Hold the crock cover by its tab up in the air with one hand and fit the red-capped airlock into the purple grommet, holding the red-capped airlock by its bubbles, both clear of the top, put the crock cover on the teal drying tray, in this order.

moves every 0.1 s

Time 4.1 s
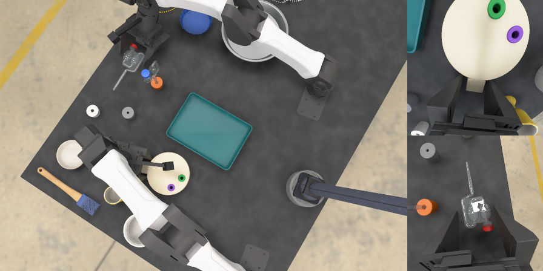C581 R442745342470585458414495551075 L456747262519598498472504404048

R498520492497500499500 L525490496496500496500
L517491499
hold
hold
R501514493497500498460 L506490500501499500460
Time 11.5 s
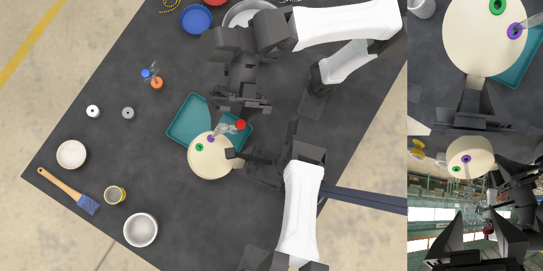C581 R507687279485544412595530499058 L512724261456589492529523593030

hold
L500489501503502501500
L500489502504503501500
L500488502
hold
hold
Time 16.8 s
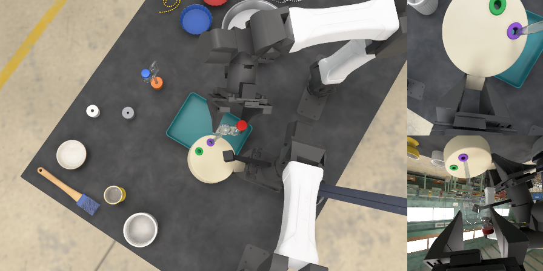C581 R508688278488542410596528501058 L512725259459591489528524593030

R496494500500499506500
R496496500500500504500
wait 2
R496500500500500502500 L499497502501502501500
R495503500 L499497502500503501500
R494505500501500501500 L499497503
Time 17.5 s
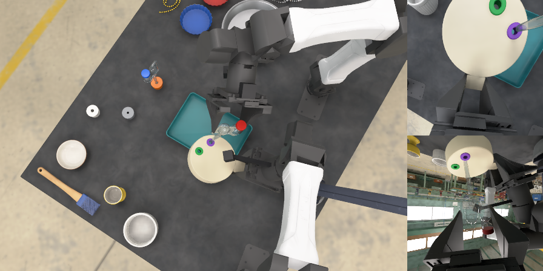C581 R507688278488542410595530501058 L512725259459591489529525593030

R494506500
R493508500501500499500
R493510500
R492511500501500498500
R491511500501500498500
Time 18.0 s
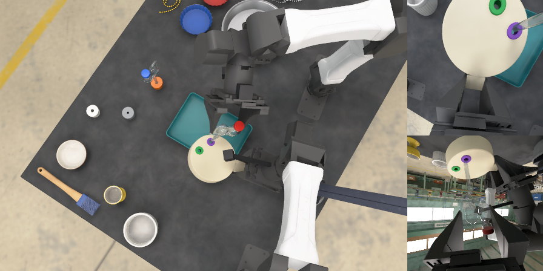C581 R507689278489543410596528501058 L512725259459591489530525592030

R492509500
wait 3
R496503500501500501500 L496498501500501502500
R498500500500500501500 L495500497499500503500
L493501497
R498500500 L493501496499500502500
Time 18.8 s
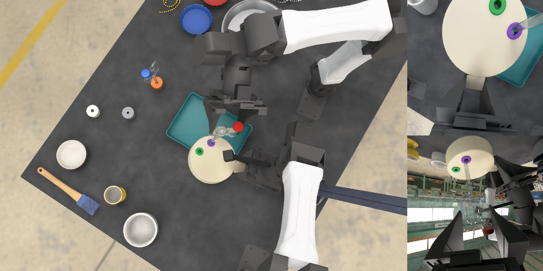C581 R506690277490542410596527501058 L512725258460591487529526592030

L494500498
L495498500
L495497502501500502500
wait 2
L493494503502501504500
L491492504502501505500
L491491504503501505500
L491490504
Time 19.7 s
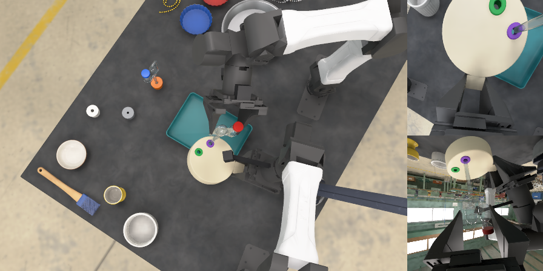C581 R506690277490542410596527501058 L511725258458590487529527592030

L493490505
L494489506504501503500
L495486506505501502500
L495484507507500502500
L495483507
hold
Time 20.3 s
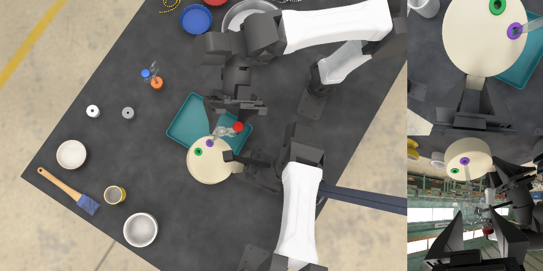C581 R506690277490542410596527501058 L511725258458590488529526592030

hold
hold
R497504500500500499500 L494486506
R496508501501500498500 L494485507506501504500
R496516503502501498500 L492481511509502507500
R497524506504502499500 L491476515513503511500
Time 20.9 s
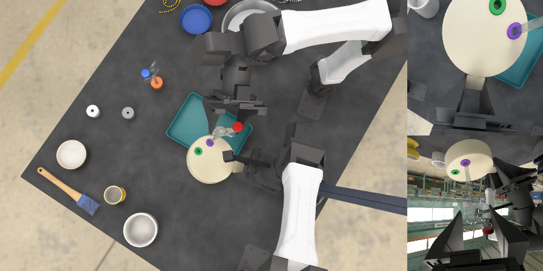C581 R506690277489542410596527501058 L511724259458590489529525592030

R498528507505503498500 L489472518517504515500
R498531508506504497500 L487468519520505519500
R498532509507504496500 L486463521522505521500
R498531510508505495500 L484458522523504521500
R497533511509505494500 L483453524523503521500
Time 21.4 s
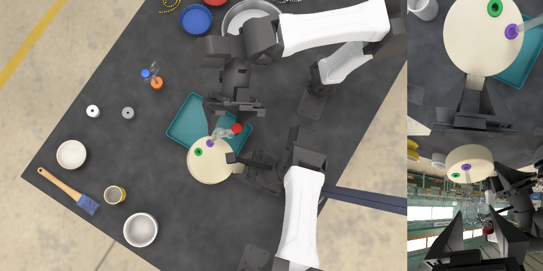C581 R506694277489542410596529502058 L511725259454589494531522592030

R498535512510506493500 L483451525523502520500
R498535512 L483450525523502520500
hold
hold
R495540515513506489500 L484454527522503522500
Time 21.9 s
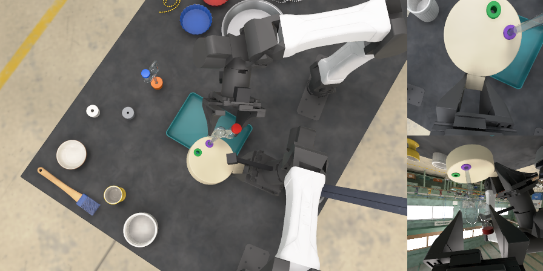C581 R506694277488541410596529501058 L511724259453588495531521593030

R493545517516506486500 L484455529522504524500
R492550519517507485500 L483452532523504526500
R493553521519507485500 L481447534525505527500
R495556523520508486500 L480441536527505529500
R497559525521508486500 L480436538529505530500
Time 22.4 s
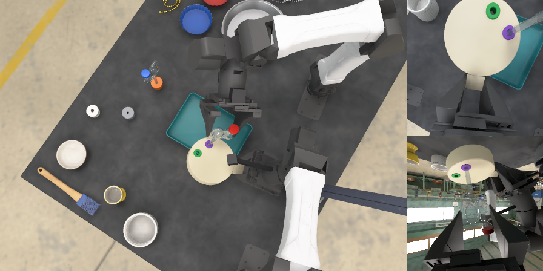C581 R505695277490542410597525501058 L511725260453588496531521593030

L479434538529505531500
R497558525522508487500
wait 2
R496558523520507486500 L479431537531504531500
R495558522519506485500 L479429538533504532500
R495559522519506484500 L479427539534504532500
L479425539534504533500
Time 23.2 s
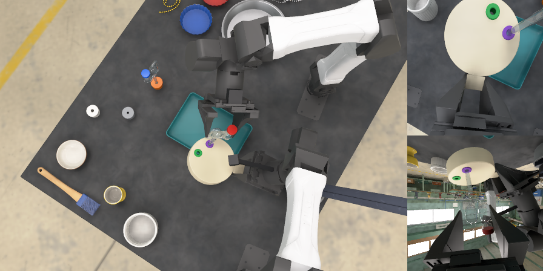C581 R504697277492543410597522501058 L512725260452588498531519593030

R498557522519506486500 L479424539
R498556523 L479422539534504533500
R498556523520507487500
L478421538
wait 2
R498550521518507490500 L483437534527503524500
R498543519517507492500 L488452529521503516500
R498533514513506495500 L491464523515502511500
R498522509509504497500 L495476517511502506500
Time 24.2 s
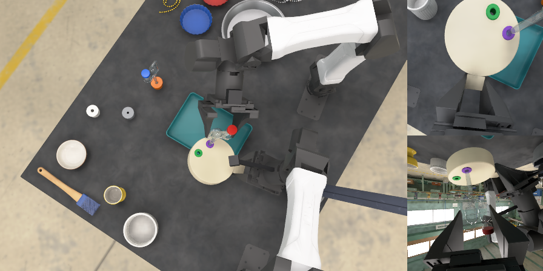C581 R504697277492543410597522502058 L512725260452588497530519594030

R497511505505503499500 L498487510506502501500
R497500500501501502500 L502497503501501497500
R499490497497499504500 L506507494496500492500
R500481494495498507500 L510514488492499488500
R500480493494497507500 L512516487492499487500
L512515488493499488500
R499486495496498506500 L509509493496500491500
R497492497498499504500 L506504498499501494500
R497494498499500504500 L505502501500501495500
R496496499500500503500 L504500502501501496500
L503500502
R496496499
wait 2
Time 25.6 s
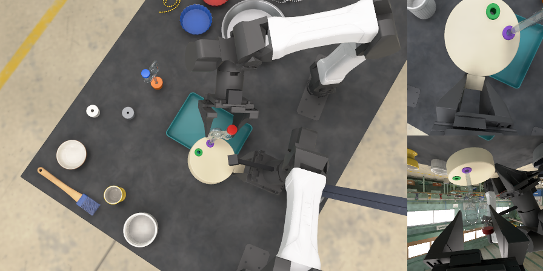C581 R504696277492542410598522501058 L511726259453588495530521593030

R496496498500500503517
hold
hold
hold
R497496503499500502500
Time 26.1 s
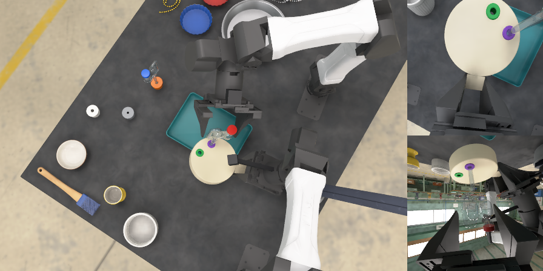C581 R504696276491542410597523501075 L512727259456589494530521593030

R496497509497500500500
R497490519495502500500
R500478528493505501500
R502461530492509503500 L498499506502500500500
R504444525490511506500 L497502512
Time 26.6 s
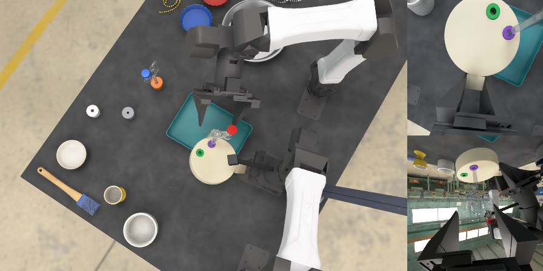C581 R502694284486540409597522495075 L513727259456590494531521593030

R505432517490510508500 L495508526504500498500
R502426510489509508500 L493514543506499495500
R499434506490507506500 L493520559508499491500
R497450504491506502500 L495525567509499488500
R497465502493505500500 L497525564510499487500
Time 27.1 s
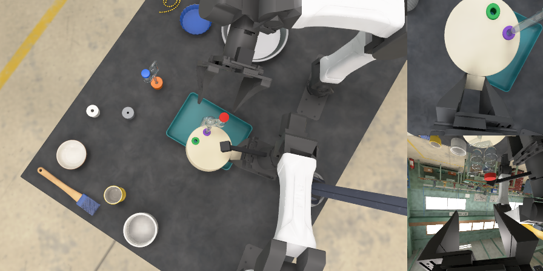C581 R501674289472530409593531482075 L510731270461592497529516595030

R498474501495504500500 L499525555509500487500
R499479500 L500521540507501489500
L502517524505501491500
L502512514
L502508508503501495500
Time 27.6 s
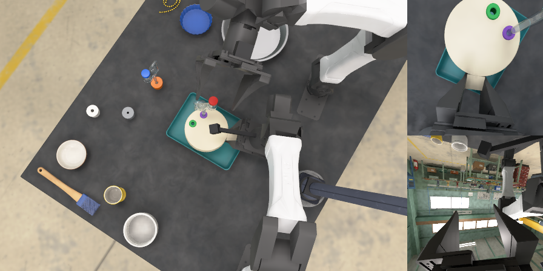C581 R501670290470528409594527477075 L510738283472596503529505596030

hold
L499506502
hold
hold
hold
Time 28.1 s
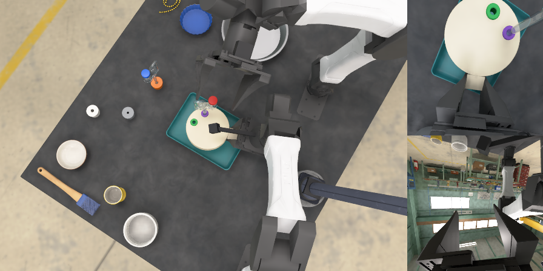C581 R501670290470528409594527477075 L511740284474597504529503596030

L494511500500499502500
L492519499500498504500
L491525499
L491527500500497504500
L491524502
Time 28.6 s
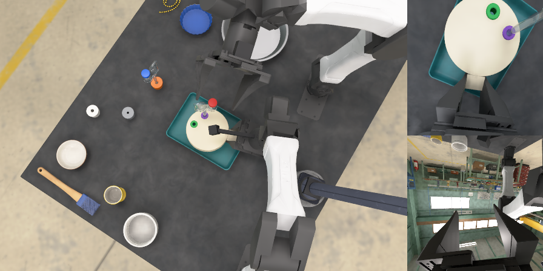C581 R501670290470528409594527477075 L511744283474596504529504596030

L492519503
L492513503
L492510502
L492510500501498503500
hold
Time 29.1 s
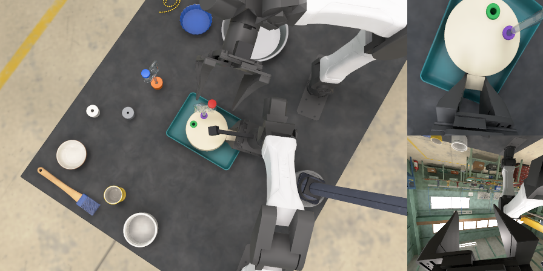C581 R501670290470528409594527477075 L510748284473596506528502596030

hold
hold
L496502499500499502500
L497497501501500502516
L497496501
hold
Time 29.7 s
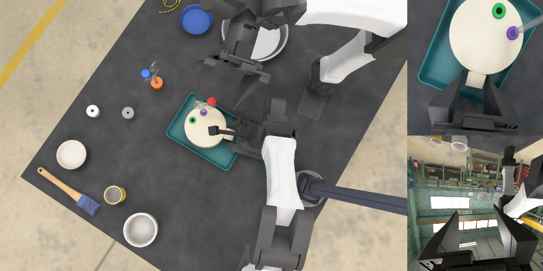C581 R501670290470528409594527477075 L510748285472596507528501596046

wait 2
L497494500
L498489500501499502510
L500476500502499502500
L503460500503499502500
L505446501
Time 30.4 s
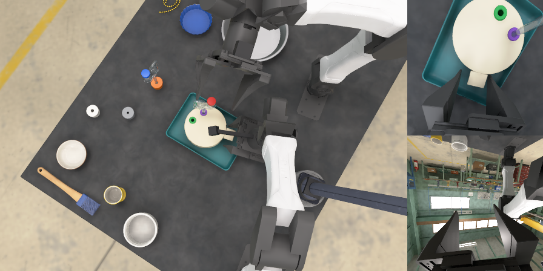C581 R501670290470528409594527477075 L510745284472596505528503596056

L508436501
L511439499504500502500
L511451494502500503500
L509466491
L506477490
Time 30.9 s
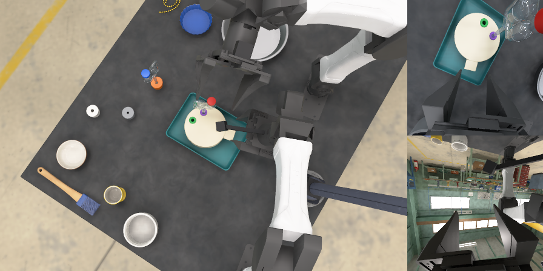C581 R501670290470528409594527477075 L514729285472595510529499596056

hold
hold
hold
hold
hold
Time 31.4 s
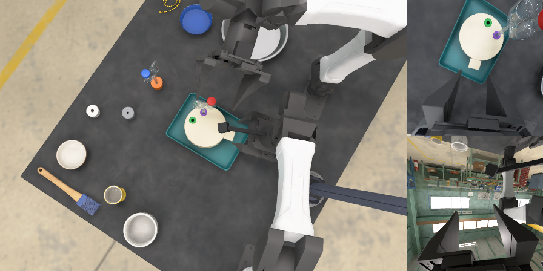C581 R501670290470528409594527477075 L515728283471595507529502596056

hold
hold
hold
hold
hold
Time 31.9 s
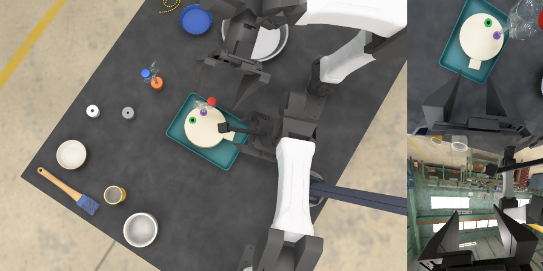C581 R501670290470528409594527477075 L515728283471595507529502596056

hold
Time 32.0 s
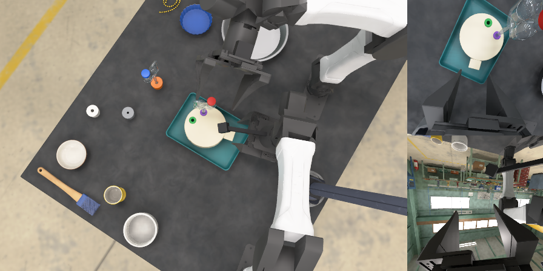C581 R501670290470528409594527477075 L515728283471595507529502596056

hold
hold
hold
hold
L500488502
hold
hold
hold
hold
hold
hold
hold
hold
hold
hold
hold
hold
hold
L500488502
done
